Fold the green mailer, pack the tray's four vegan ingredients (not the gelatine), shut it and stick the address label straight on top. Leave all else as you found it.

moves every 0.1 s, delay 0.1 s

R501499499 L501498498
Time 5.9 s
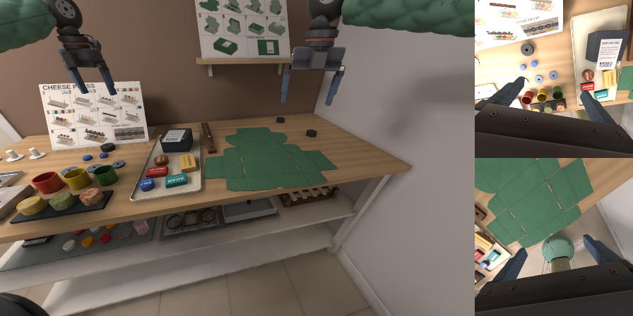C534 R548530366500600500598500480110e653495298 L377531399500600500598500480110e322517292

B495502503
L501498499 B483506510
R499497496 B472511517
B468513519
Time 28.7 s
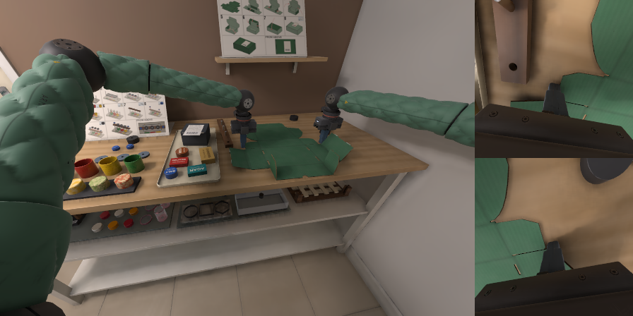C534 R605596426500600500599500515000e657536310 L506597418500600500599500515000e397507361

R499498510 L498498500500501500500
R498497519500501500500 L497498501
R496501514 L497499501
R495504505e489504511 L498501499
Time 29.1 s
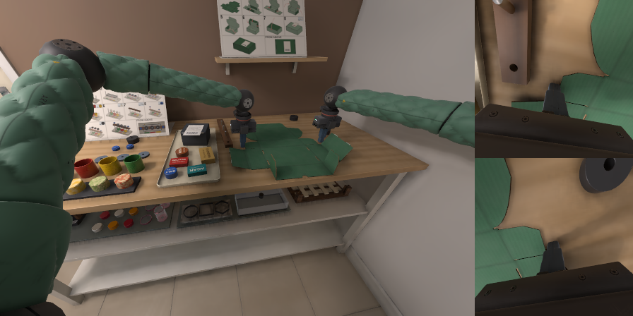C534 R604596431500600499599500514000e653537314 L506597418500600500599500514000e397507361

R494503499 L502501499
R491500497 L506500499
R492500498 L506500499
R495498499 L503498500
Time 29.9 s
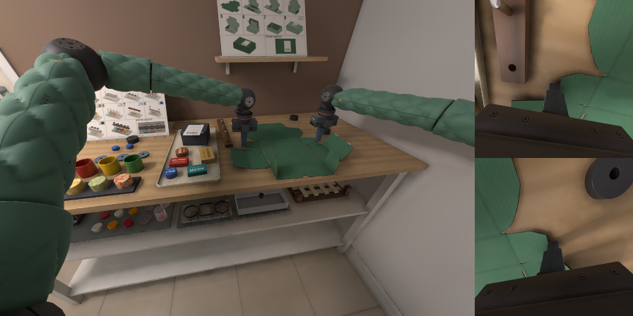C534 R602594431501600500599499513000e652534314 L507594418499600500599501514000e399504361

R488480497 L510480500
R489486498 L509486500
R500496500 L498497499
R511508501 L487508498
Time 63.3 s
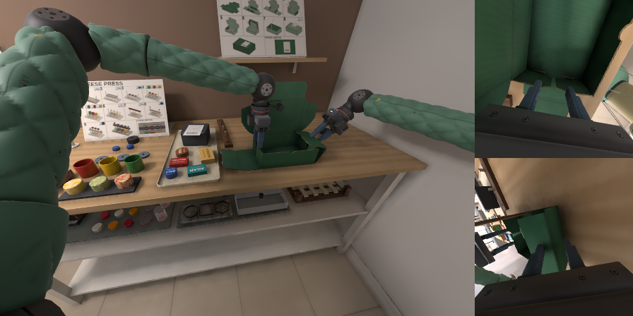C534 R581580406434574490573567511045e670544296 L520580394500600500514500401048e403494358

R479495496503501487508
R482500498507503486500
R485504500512506486494e497483501
R491509503517508485500
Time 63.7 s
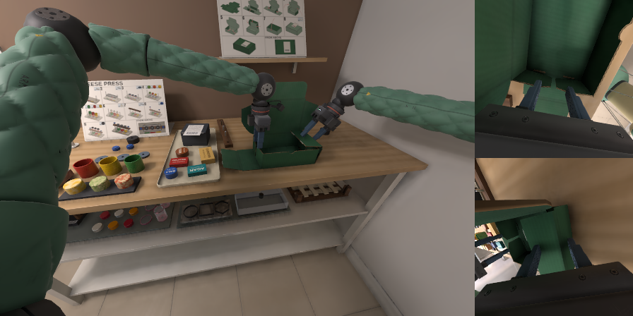C534 R574581405449586502586550513053e669537297 L521580394500600500514500401048e403494358

R495511506522509483483
R498513508524508481500
R499513509525506479497
R500513507521504481500e494487504
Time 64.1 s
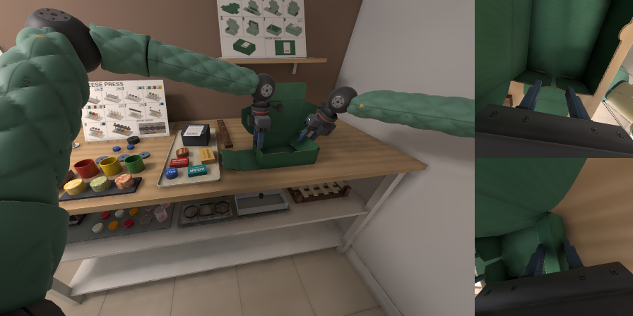C534 R573586409477590537597519515034e669529294 L521580395500600500514500401048e403495359

R499514504514502485500
R500515501508500489500
R500513500503500493500
R501508499
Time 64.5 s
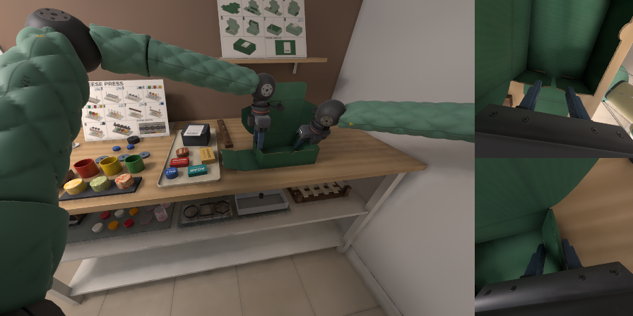C534 R573592410492586550599501515034e668527296 L521580395500600500514500401048e403494358

R501503500500500498492
R503500500
R504499500500500499484
R506498501499501500500
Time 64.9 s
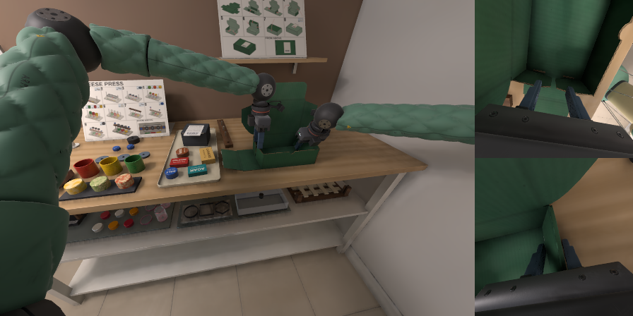C534 R574593410493586550599499515021e668527296 L521580395500600500514500401048e403494358

R504497500500501500490
R505496500500500499490
R503496500500500499493
R502497500500501500493
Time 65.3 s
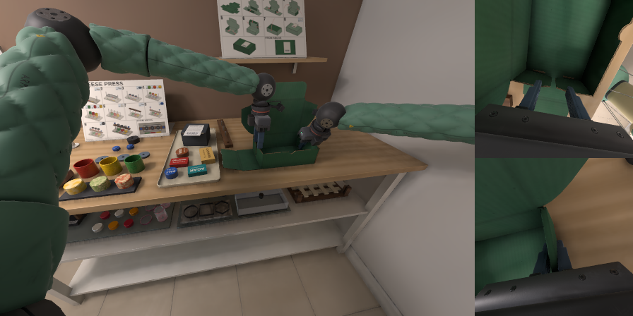C534 R575592410493587549599500515010e668527295 L521580394500600500514500401048e403494358

R501498500500501500495
R501498500500500500495
hold
hold
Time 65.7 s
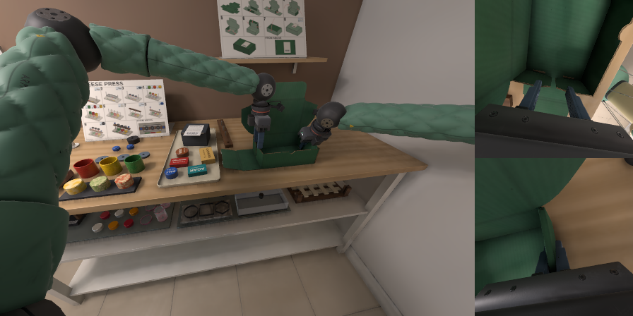C534 R575593410493587549599499515008e668527295 L521580394500600500514500401048e403494358

hold
hold
hold
hold
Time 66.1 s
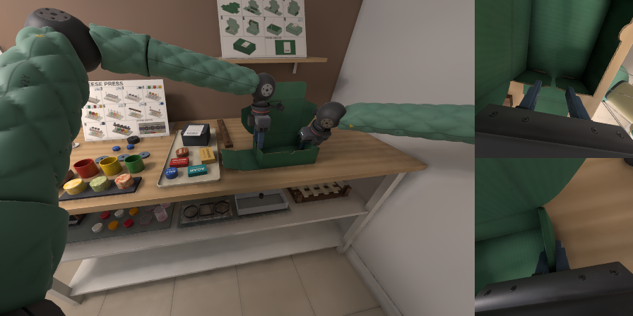C534 R575593410493587549599499515008e668527295 L521580394500600500514500401048e403494358

L498490499e503498500
R501497500 L496477498501497500460e501492496
R506497499 L488475497501485500460e494489492
R512497499 L478483496500473500460e487490490
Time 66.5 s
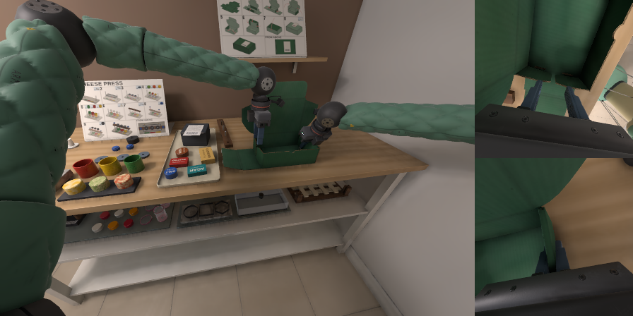C534 R576592410493587549599500515008e669527293 L519574394499600500523500403023e401490355

R515498500 L473491497500466499477e484491489
R515499501 L472497497500465500500e485493490
R515500501 L472499497500466500500e486494490
R514500501 L473499497500466500500e486493489
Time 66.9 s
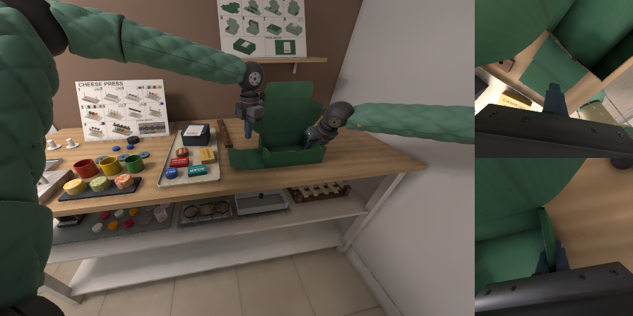C534 R584593411493587549599500515008e672528290 L507572393500600500568500427000e392485348

R507499500 L473499496500466500500e487494489
R502498499 L473499496500465500500e482504494
L472501496500465500500e479513498
L473505498500466500500e481512498
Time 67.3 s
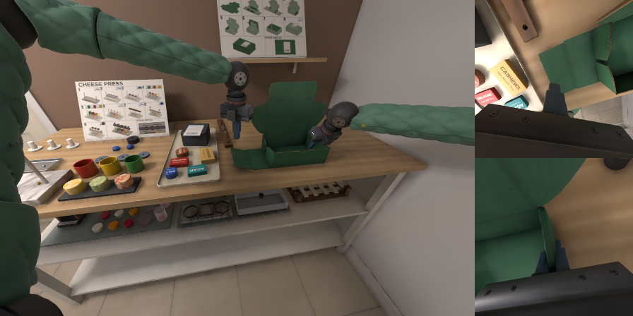C534 R586593411493587549599500515008e672529289 L496572392500600500596500471000e383484343

L477517498500468500500e483521504
L484526497500472500500e489523509
L491530498500480500500e496523512
L497526499500488500500e498527515
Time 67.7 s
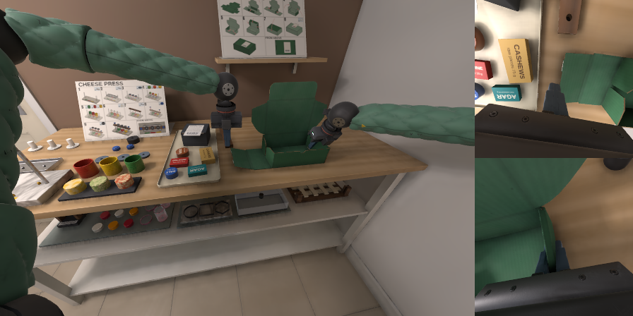C534 R586593411493587549599499515008e673529289 L489582391500600500599500511000e376492344

L499516499500495500500e500523513
Le502511508
hold
hold
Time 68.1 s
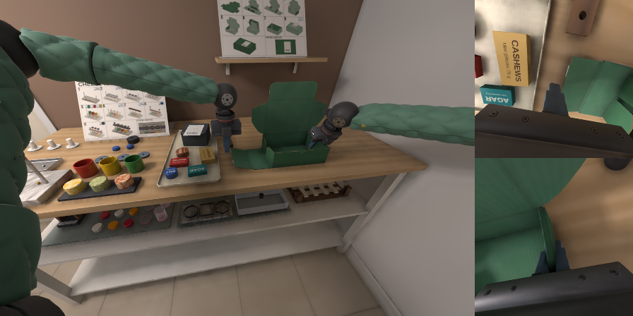C534 R586593411493587549599499515008e673529289 L489587391500600500599500516000e375497346

hold
hold
L500499499
L501499499
hold
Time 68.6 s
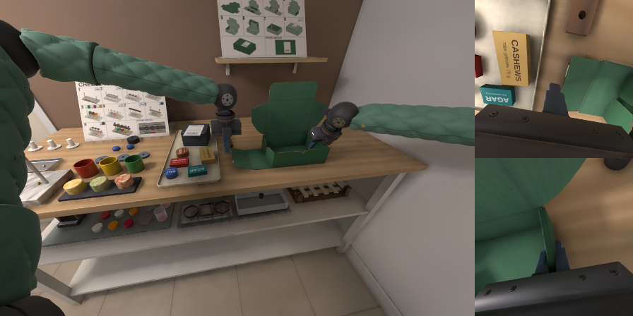C534 R586593411493587549599499515008e673529289 L489587391500600500599500516000e375497346

hold
hold
L500508500
L501518501
L502520500
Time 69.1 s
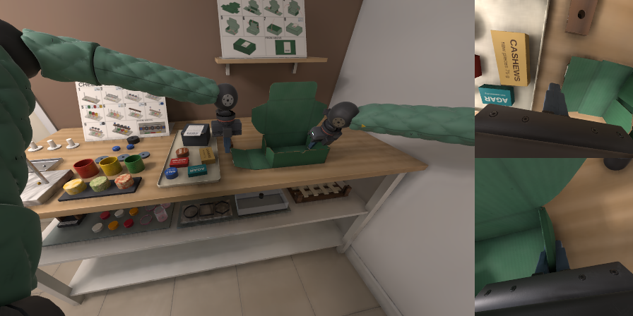C534 R586593411493587549599499515008e673529289 L489589391500600500599500516000e376499348

L503516500
L506508500
L509499500
L510489500e515496506
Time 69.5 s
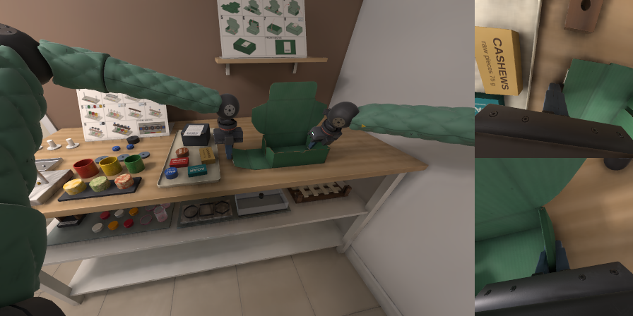C534 R586593411493587549599499515008e673529289 L491595391500600500599500516000e379500350

L512481501e515493504
L516478502e518493506
L521479503e522494508
L526483504e527495511
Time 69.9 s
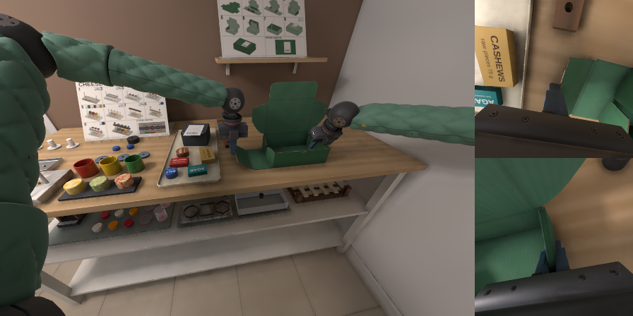C534 R587593411493587550599499515008e673529289 L497588392499600500599501515000e384495351

L530488504e530497513
L528494504e530500514
R498498499 L519498502e523502511
L492502498e498506502
